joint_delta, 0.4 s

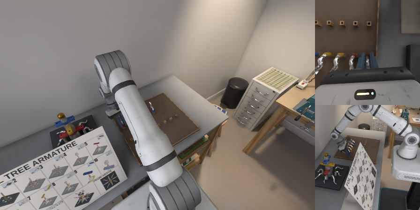R joints 3 55 88 -4 64 -6, 559 -38 42, -46 -4 -89, -10 100 0, 13. Torso joints 529. Base. Camera -10 104 781, 57 -39 -72, -57 -82 0

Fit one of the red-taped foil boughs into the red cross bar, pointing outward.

R500489502500509499499 B500500500
